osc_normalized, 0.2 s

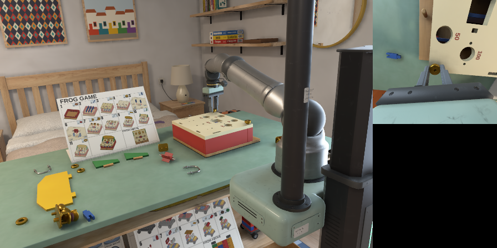R 745 -148 120, 0 1 -100, -23 97 1, 26. Base. Camera -510 645 502, 86 -43 -29, -46 -88 -7

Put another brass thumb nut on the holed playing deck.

[-0.004, 0.006, 0.003, 0.001, 0.001, 0.004, 0.73, 0.000, 0.000, 0.000]
